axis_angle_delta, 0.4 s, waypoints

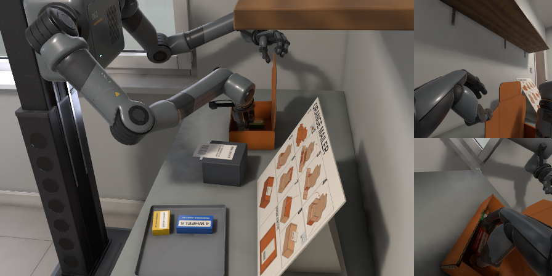R 514 78 29, 12 1 -99, -10 99 0, 67, tips 16 5 124, 28 90 125, 6 88 125, -13 40 66. L 597 277 216, 16 -85 -50, -77 21 -60, 34, tips 17 -22 123, 26 -72 125, 6 -72 125, -13 -40 67. Base. Camera 674 -1239 778, -18 84 -50, 98 18 -5

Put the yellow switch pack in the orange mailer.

right position: 0.0 -3.2 8.0; rotation: -0.69 0.07 -0.72 0.1; gripper: 8.8; thumb: 0.0 -1.1 0.0; index: 0.1 0.8 0.0; middle: 0.0 1.1 0.0; ring: 0.0 0.0 0.0
left position: 0.0 0.0 0.0; gripper: 3.4; thumb: 0.0 0.0 0.0; index: 0.0 -0.1 0.0; ring: 0.0 0.0 0.0
base: 0.0 0.0 0.0
